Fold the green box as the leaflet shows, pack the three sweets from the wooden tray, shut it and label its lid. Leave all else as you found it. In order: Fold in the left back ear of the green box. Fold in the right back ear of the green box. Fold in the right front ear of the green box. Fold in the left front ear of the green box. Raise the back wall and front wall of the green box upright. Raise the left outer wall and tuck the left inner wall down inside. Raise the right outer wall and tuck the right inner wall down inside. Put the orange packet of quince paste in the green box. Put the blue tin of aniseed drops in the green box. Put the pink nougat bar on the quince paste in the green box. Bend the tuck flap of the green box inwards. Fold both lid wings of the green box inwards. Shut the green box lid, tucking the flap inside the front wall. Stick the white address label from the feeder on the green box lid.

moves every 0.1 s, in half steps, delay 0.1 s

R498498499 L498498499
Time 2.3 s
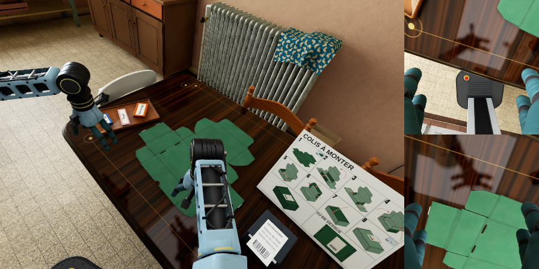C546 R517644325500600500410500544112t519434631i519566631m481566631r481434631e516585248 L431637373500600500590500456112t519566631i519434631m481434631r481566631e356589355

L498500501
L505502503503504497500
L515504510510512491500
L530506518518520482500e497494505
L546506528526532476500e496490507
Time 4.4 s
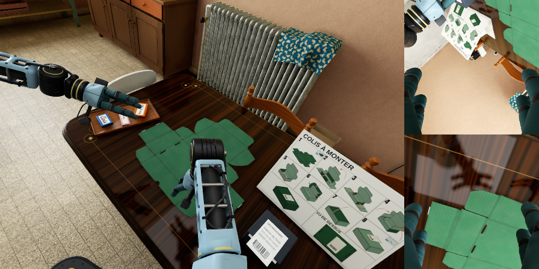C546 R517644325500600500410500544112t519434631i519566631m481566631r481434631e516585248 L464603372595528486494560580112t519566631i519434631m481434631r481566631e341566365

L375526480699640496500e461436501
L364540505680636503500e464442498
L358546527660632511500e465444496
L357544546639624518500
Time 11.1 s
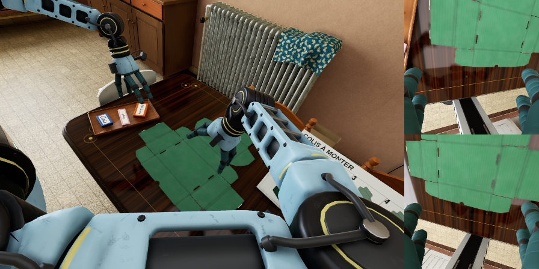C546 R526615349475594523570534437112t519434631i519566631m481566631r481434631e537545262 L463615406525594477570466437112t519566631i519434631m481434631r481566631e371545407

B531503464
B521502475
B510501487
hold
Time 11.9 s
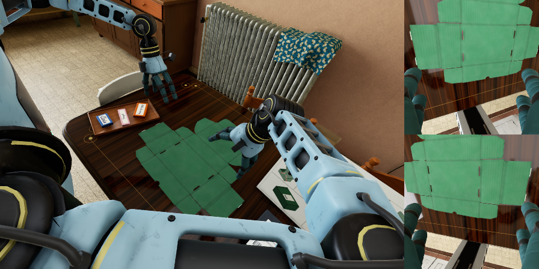C546 R538614346477594526563534431112t519434631i519566631m481566631r481434631e542545258 L481614409523594475563466430112t519566631i519434631m481434631r481566631e394545422

hold
hold
hold
R497500497 L497500497
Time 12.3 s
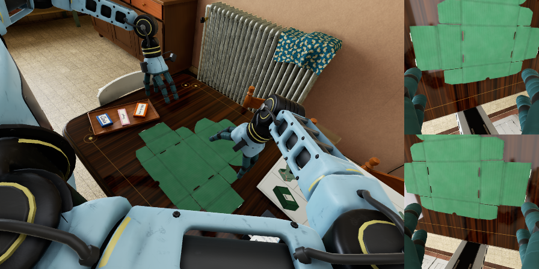C546 R539615347477594525563534430112t519434631i519566631m481566631r481434631e542545258 L481615410523594474563466430112t519566631i519434631m481434631r481566631e394545422

R499510498e501512504 L499510498e504510499
R500524500e501526504 L500524500e504524499
R500542500e501544504 L500542500e504544499
R498556499e501558504 L498556499e502558499
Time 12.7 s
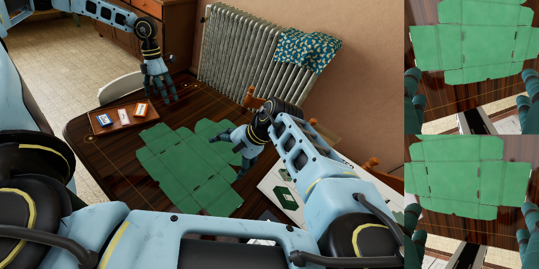C546 R539617347477594525563534430112t519434631i519566631m481566631r481434631e542546259 L481617410523594474563466430112t519566631i519434631m481434631r481566631e394546422

R498570499e501566504 L498570499e502568499
R498574499e501568504 L498574499e502570499
R498570499e501568504 L498570499e506570500
R498562499e501562504 L499562498e502562499
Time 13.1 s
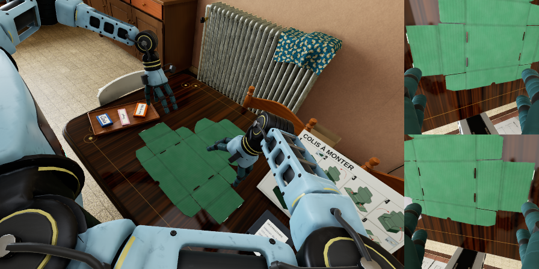C546 R539627347477594525563534430112t519434631i519566631m481566631r481434631e542556259 L481626410523594474563466430112t519566631i519434631m481434631r481566631e394556422

R498558499e501560504 L499558498e502560499
R499554498e501558502 L498554499e504558499
R499558498e501560504 L498556499e504560499
R499554498e501560502 L498554499e502558499
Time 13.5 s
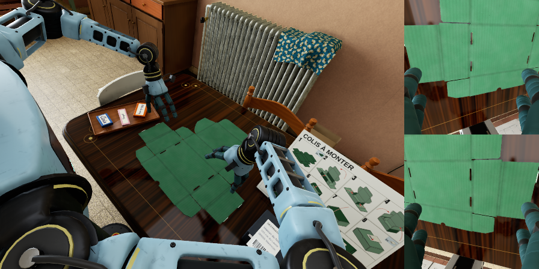C546 R539638347477594525563534430112t519434631i519566631m481566631r481434631e542565259 L481638410523594474563466430112t519566631i519434631m481434631r481566631e394566422

R498546499e501556502 L499546498e502554499
R498528499 L499528498e500540500
Le500522500
L498504499
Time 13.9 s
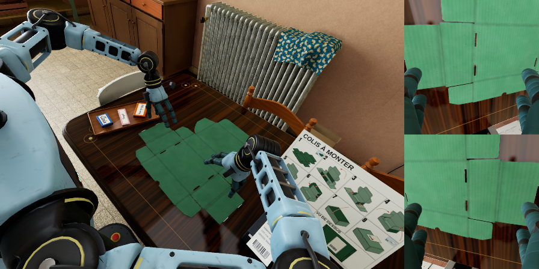C546 R539644347477594525563534430112t519434631i519566631m481566631r481434631e542574259 L481644410523594474563466430112t519566631i519434631m481434631r481566631e394574422

hold
hold
hold
hold
hold
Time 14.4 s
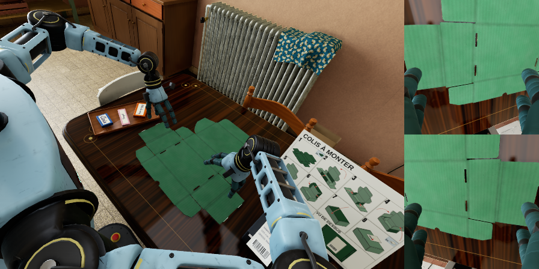C546 R539645347477594525563534430112t519434631i519566631m481566631r481434631e542575259 L481645410523594474563466430112t519566631i519434631m481434631r481566631e394575422

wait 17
R495506518503500503500t500502500i500498500m500498500r500502500 L509508510497500497500t500498500i500502500m500502500r500498500
R490512538506500505500t500512500i500488500m500488500r500512500 L518516520491500492500t500488500i500512500m500512500r500488500
R487516556509500508500t500512500 L526522530488500489500t500488500i500512500m500512500r500488500
R487518562511500507500t500511500i500489500m500489500r500511500 L529526533486500487500t500489500i500511500m500511500r500489500
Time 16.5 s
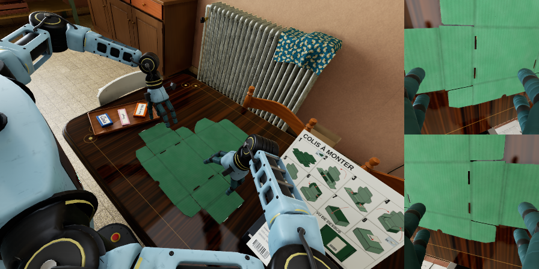C546 R538646350475593527563536431101t519442632i519559632m481559632r481441632e542576260 L483646411524593472562463431102t519558632i519441632m481441632r481559632e395576422

R487520562511500509500t500511500i500489500m500489500r500510500 L531526535488500487500t500489500i500511500m500511500r500489500
R485518563511502509500t500511497i500489499m500489499r500511499 L530526533488500487500t500489496i500511498m500511498r500489498
R485518561511502509500t500511491i500489494m500489494r500511494 L530528533490500488500t500489491i500511494m500511494r500489494
R487520562511502507500t500515483i500488487m500488487r500511487 L530528531490500488500t500483483i500513487m500513487r500487487
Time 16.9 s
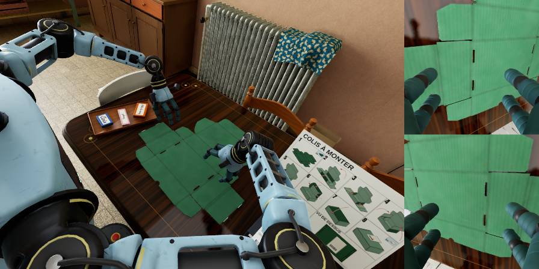C546 R536649360471590532560543433073t519456630i519546631m481546631r481454631e542579268 L488650417530589465559454434073t519544629i519454631m481454631r481546631e398581422

R487520562511500507500t500514484i500484482m500484482r500516482 L529530529491500490500t500486485i500516483m500516483r500484483
R489522562511500507500t500506494i500490493m500490493r500510493 L531532528491500492500t500496497i500507497m500507497r500493497
R491524561511500507500t500505499i500488496m500488496r500512496 L531534526494498493500t500495499i500512495m500512495r500488495
R493526561510500505500t500501499i500499498m500499498r500501498 L530534524t500498497i500503494m500503494r500497494
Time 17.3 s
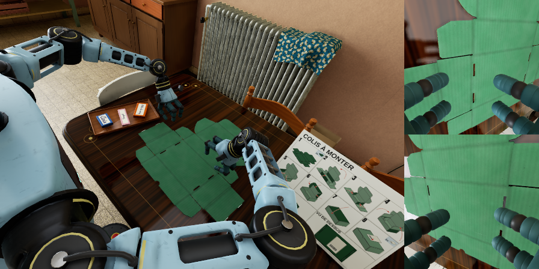C546 R534652371466587536558549435044t519470615i519531617m481531617r481469617e541583276 L493655422534585460557447437046t519530616i519468619m481468619r481532619e403586421

R497530559508502506500t500508495i500491495m500491495r500509495 L529536521499500496500i500501494m500501494r500499494
R500534556t500500497i500501495m500501495r500500495 L529536521t500502499i500496499m500496499r500504499
R507538552505502503500t500504498i500495497m500495497r500505497 L526536517t500494496i500509496m500509496r500491496
R512542549t500497500i500503498m500503498r500497498 L523538514t500500499i500499500m500499500r500501500
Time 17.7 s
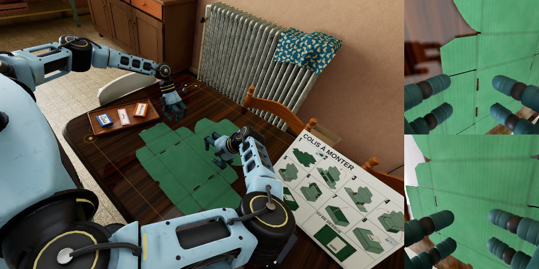C546 R534657380464585539556553437034t519475612i519525613m481525613r481475613e539588285 L498661426536584459556445437041t519528613i519471614m481471614r481529614e410590419

R514544542 L520536511t500496498i500507496m500507496r500493496
R513544536t500497501 L515536508t500503501i500497499m500497499r500503499
R510546526 L509534503
R507546517i500501500m500501500 L504534499
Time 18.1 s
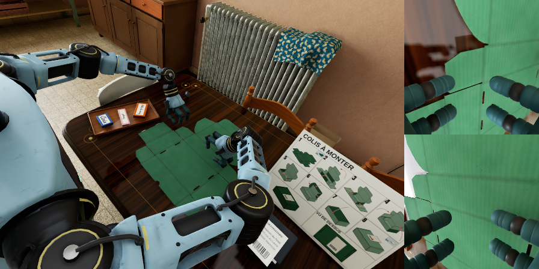C546 R536664387463584540556555437038t519472612i519527612m481527612r481472612e534594294 L501667428536584459556445438035t519526611i519475612m481475612r481525612e417594417

R503544510 L503532497
R501540502 L501530496
R500528500 L501522496
hold
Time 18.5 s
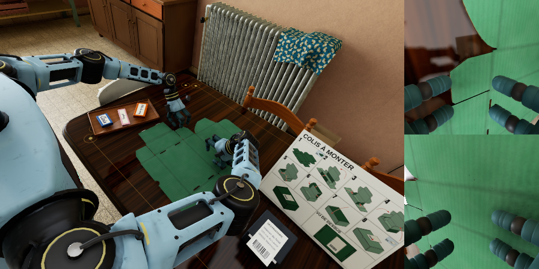C546 R537671389463584540556555437039t519472612i519528612m481528612r481472612e530598300 L502672428536584459556445438039t519528612i519473612m481473612r481527612e420598414

hold
hold
R497498497
hold
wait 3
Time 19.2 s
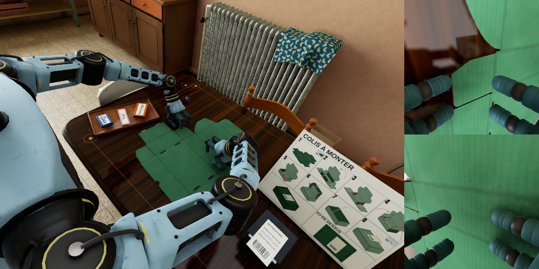C546 R537673389464584540556554437039t519472612i519528612m481528612r481472612e529599300 L502674428536584459556445437039t519528612i519473612m481473612r481527612e421598414

hold
R496496495 L499496496
hold
hold
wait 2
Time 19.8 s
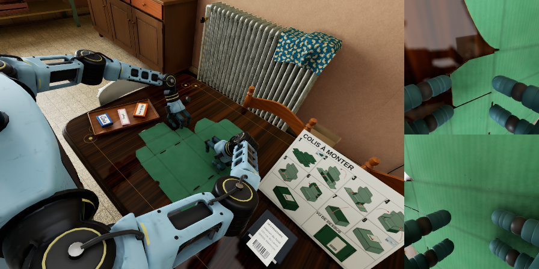C546 R536673389464584541556554437039t519472612i519528612m481528612r481472612e530599300 L502673428536584459556446437039t519528612i519473612m481473612r481527612e421598414

R499506496 L499506496
R497514497 L499512496
R498520499 L500518494
R496522499 L500518494
R498516499 L504512493
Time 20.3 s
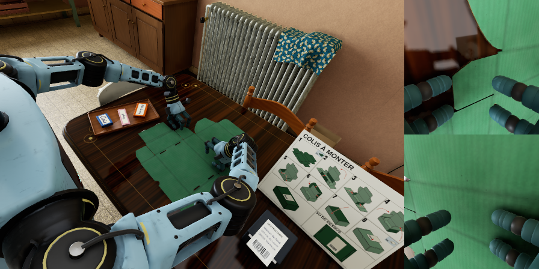C546 R537675389464584541556554437039t519472612i519528612m481528612r481472612e529600300 L503676427536584459556445437039t519528612i519473612m481473612r481527612e421599413

R497510497 L507508488
L512506484
Ri500502502m500502502 L511504482
Ri500503502m500503502 L510496485i500497502m500497502
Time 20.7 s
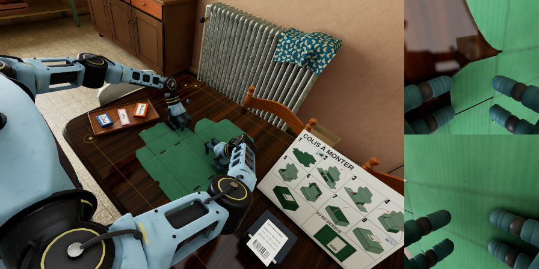C546 R537676389464584540556554437037t519472612i519526610m481526610r481472612e528601301 L504676426536584460556446437038t519528612i519474610m481474610r481527612e423600412

Ri500504503m500504503 L508484485
L511466482i500497502m500497502
Rm500505504 L515448479
Ri500505504 L521438473
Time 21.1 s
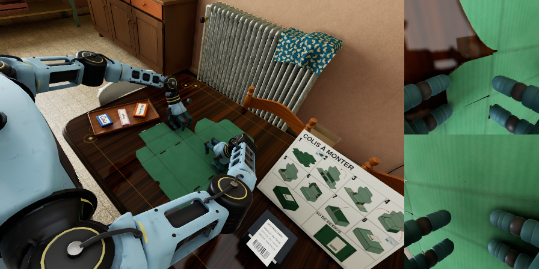C546 R537676389464584540556553437037t519472612i519526610m481526610r481472612e528601301 L504675426536584460556446437040t519528612i519471613m481471613r481527612e422599413

Rm500505504 L527436465e503462510
L535444456i500501499m500501499
Ri500505503m500505503 L541454448
Rm500505503 L548468442i500501499
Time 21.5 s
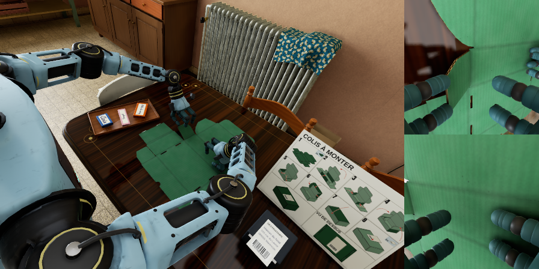C546 R537675389465585540556553437039t519472612i519527612m481527612r481472612e528601301 L508664422536584460556446437040t519528612i519472612m481472612r481527612e421593415

Ri500505503 L551482439
L552498437
L551512439i500497503
L546530445i500495504m500494504
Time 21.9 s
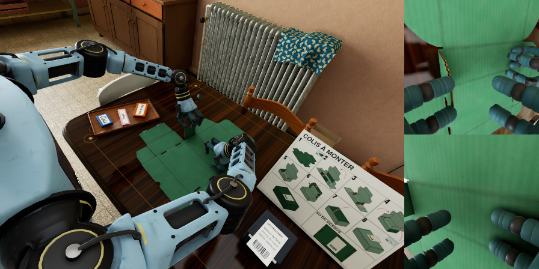C546 R537675389465584540556554437038t519472612i519527612m481527612r481472612e528601302 L515659413536584460556446437035t519528612i519477609m481477609r481527612e425590414

Rm500506503 L538548451i500493505m500492505
Ri500506503 L530566462i500490506m500490506
R496506499m500507504 L524572470m500493503
R497488497i500507503 L517564478i500495502m500499500
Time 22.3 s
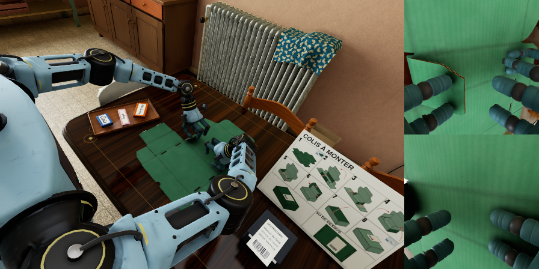C546 R537675389465585540556553437038t519472612i519526612m481526612r481472612e528601301 L522667406536584459556446437040t519528612i519471613m481471614r481527612e432594409

R502470491 L510554485m500502498
R527468463m500507503 L504536493i500498500
R555474432i500501500m500502500 Lm500501499
R579486408i500498498m500497498
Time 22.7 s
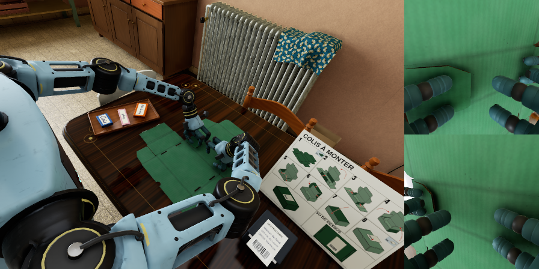C546 R537673388464584540556554437042t519472612i519531615m481532615r481472612e530599299 L523674404536584459556446438038t519528612i519473611m481473611r481527612e435599405

R590496396i500497498m500496497e531492437 Lm500498502
R590506396i500498498
R582512405 Li500493504m500497503
R557514433 Lm500496503
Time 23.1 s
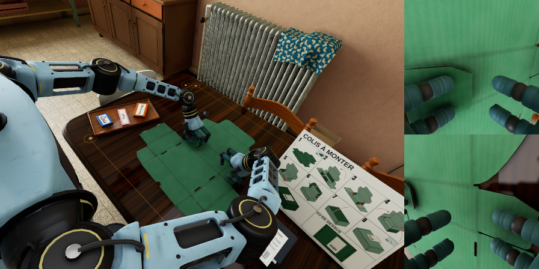C546 R552671371464584541556554437040t519472612i519528612m481528613r481472612e536597288 L523674405536584460556446437037t519528612i519474610m481474610r481527612e436599404

Li500492505m500496504
Li500491505m500495504
R503500495
Li500491505m500495504
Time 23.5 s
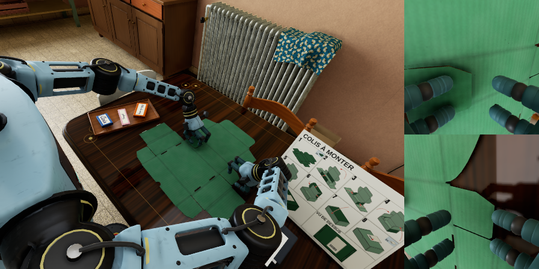C546 R558673365464584541556555437039t519472612i519528612m481528612r481472612e537598284 L523674404536584460556446437038t519528612i519474611m481474611r481527612e436599404

Lm500494504
Li500490505
Li500490505m500494504
R501502502
Li500490505m500493504
Lm500493504
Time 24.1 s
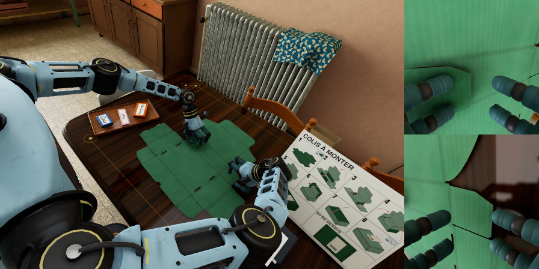C546 R558673365464584541556554437039t519472612i519528612m481528612r481472612e537598284 L523674404536584460556446437038t519528612i519473611m481474611r481527612e436599404

Li500489506m500493505
hold
hold
Li500489505m500492504
Lm500492504
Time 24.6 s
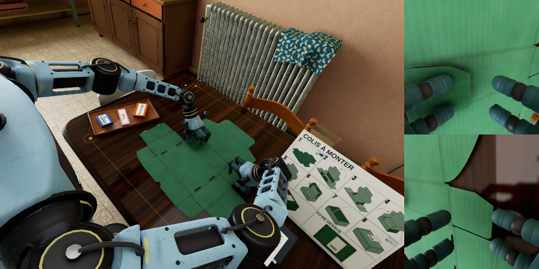C546 R558673365464584541556554437039t519472612i519528612m481528612r481472612e537598285 L523674404536584460556447437039t519528612i519473612m481473612r481527612e436599404

R500508500
R502522499
R501528502 Li500488505
R498522507
R493512511
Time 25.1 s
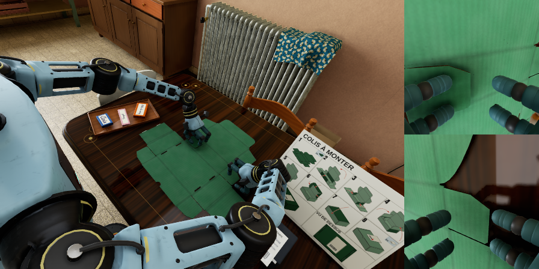C546 R558675365464584541556554437039t519472612i519528612m481528612r481472612e536600286 L523674404536585460556447437039t519528612i519473612m481473612r481527612e436599404

R487508514 Lm500492504
R489502512
R490492509m500502501 Lm500491504
R492476509i500502502
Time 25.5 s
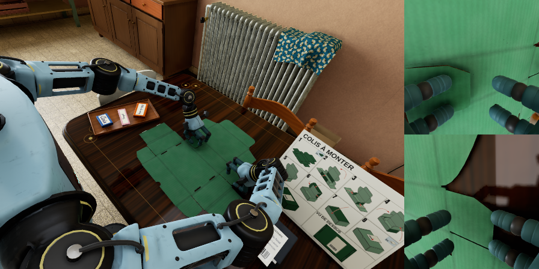C546 R557676366464584540556554437038t519472612i519527611m481527611r481472612e535600288 L523674404536585460556447437039t519528612i519472612m481473612r481527612e436599404

R489456512m500502501 Li500488504
R482442518
R474436526
R467442537m500499499
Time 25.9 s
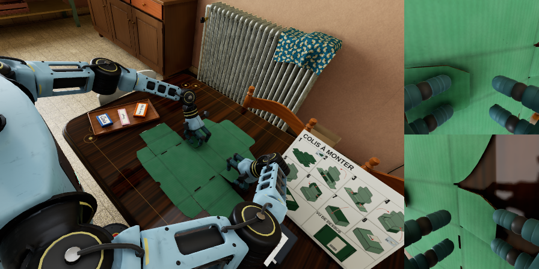C546 R556670367464584540556554437041t519472612i519529613m481529613r481472612e537597286 L524674404536585461556447437040t519528612i519472612m481472612r481527612e436599404

R459450545i500499499
R453462553 Li500489504
R449476559
R447490560
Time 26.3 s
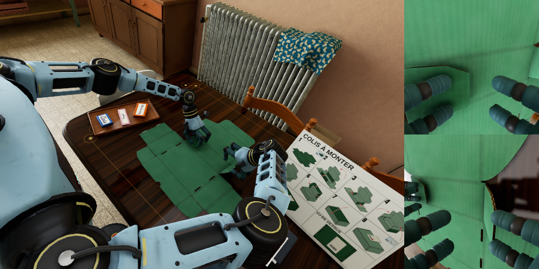C546 R551661373464584540556553437038t519472612i519526610m481526610r481472612e538593286 L524673404536585461556447437040t519528612i519472612m481472612r481527612e436599404

R447504560
R449522555i500505503m500504503 Lm500492504
R456540548i500506504m500506504
R464558540i500508505m500508505
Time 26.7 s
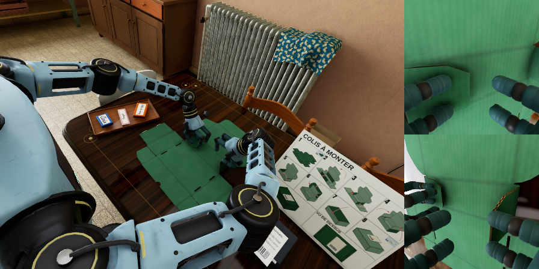C546 R543660382464584540556554437034t519472612i519522609m481522609r481472612e536592291 L524673404536584460556446437039t519528612i519472612m481472612r481527612e436599404

R472574531i500510506m500510506
R478568525i500506503m500503502 Li500489504
R484560515m500499499
R492546509i500502500
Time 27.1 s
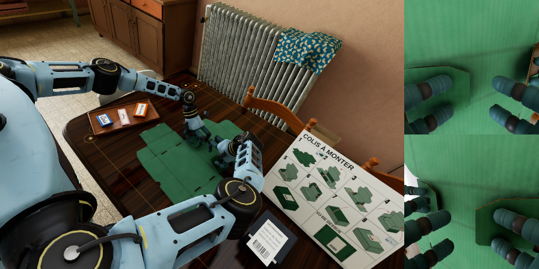C546 R539671387464584540556554437042t519472612i519530614m481530614r481472612e531598298 L524674404536585460556447437039t519528612i519472612m481472612r481527612e436599404

R497528503
Ri500503501m500499499
Ri500504502 Lm500492503
hold
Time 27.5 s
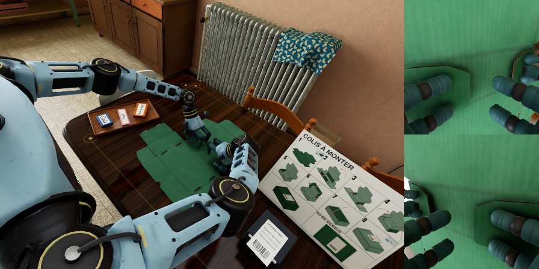C546 R538674388464584541556554437038t519472612i519527611m481526611r481472612e529601301 L524674404536585460556447437039t519528612i519472612m481472612r481527612e436599404

Rm500502502
R498490501i500506504 L498498494
R501460496m500503503 L497468497
R511424486i500506504m500503503e534452467 L490436503
R521392471m500501501 L481404514i500492502m500496501
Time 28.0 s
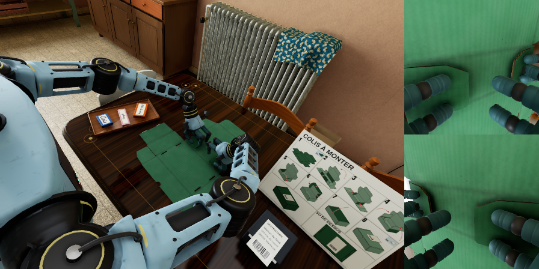C546 R538673388464584540556554437040t519472612i519528613m481528612r481472612e530600300 L524673404536584460556446437041t519528612i519470614m481470614r481527612e436599405

R517388445 L464392511i500495500m500502498
R505406417i500499498m500499499 L442402494i500503497m500503497
R489438393i500497498 L426430468i500505496m500503497
R474468376 L414460440e411454545
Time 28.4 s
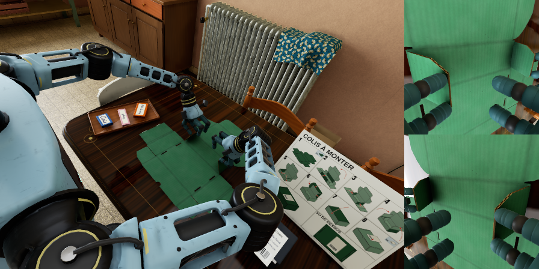C546 R541657382465584541556554437042t519472612i519531614m481529613r481472612e537590289 L520658406536584460556446437044t519528612i519468616m481470614r481527612e427590413

R463486367i500499499 L407484419498500501500
R455498361i500499499 L404496407i500501499
R452502360 L405504403
R450506360 L405508403
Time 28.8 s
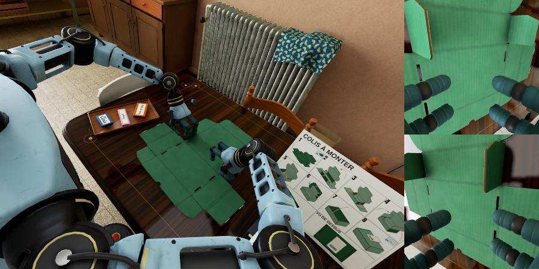C546 R537653362465584541556554437040t519472612i519528612m481528612r481472612e542585267 L506653395537584460556446437040t519528612i519472612m481472612r481527612e413583420

R448514365 L410518401
R443526371 L416530400e469488507
R436546388e470504413 L428548404
R432570412e476510440 L442564411
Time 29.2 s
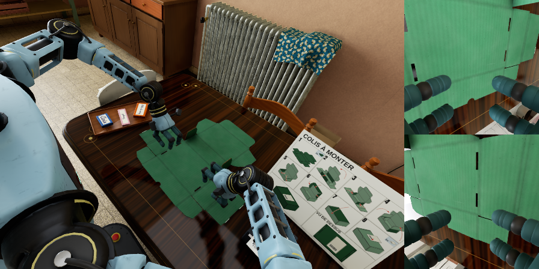C546 R530655341465584541556554437039t519472612i519528612m481528612r481472612e539584246 L492656380537584460556446437039t519528612i519472612m481472612r481527612e404580422

R441584440e488512474 L458576429
R457592467 L473582452
R475576485 L484570475
R486550494 L493546490
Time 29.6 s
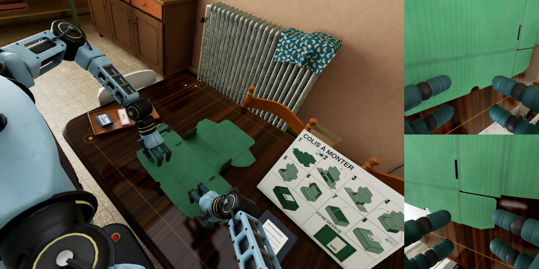C546 R521665330464584541556554437039t519472612i519528612m481528612r481472612e536586239 L486665369537584460556446437039t519528612i519472612m481472612r481527612e407582421

hold
hold
hold
hold
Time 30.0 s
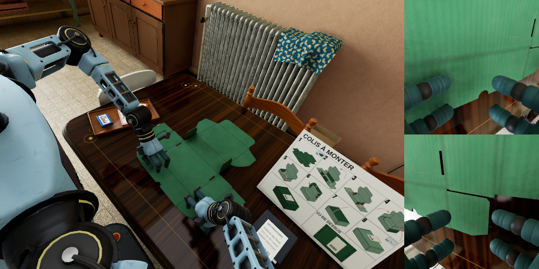C546 R519673328464584541556554437039t519472612i519528612m481528612r481472612e537588240 L485673367536584459556446438039t519528612i519472612m481472612r481527612e408585421

hold
hold
hold
L498500501
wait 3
R498506501 L498508501
R496512501 L498516499
R496518501 L498522499
